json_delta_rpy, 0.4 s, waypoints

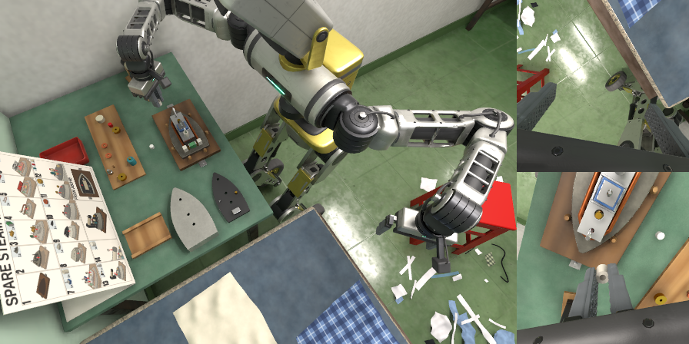R 357 -290 122, 1 -1 -100, 85 53 0, 14. L 89 479 147, 0 0 -100, 57 -82 0, 110. Base. Camera 463 395 863, -25 -35 -90, -79 61 -1

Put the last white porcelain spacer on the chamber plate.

{"right": {"position": {"x": -28.2, "y": 28.9, "z": -1.0}, "rotation": {"roll": 0.5, "pitch": 0.5, "yaw": -0.8}, "grip": 0.00}, "left": {"position": {"x": 0.1, "y": -0.1, "z": -0.3}}}
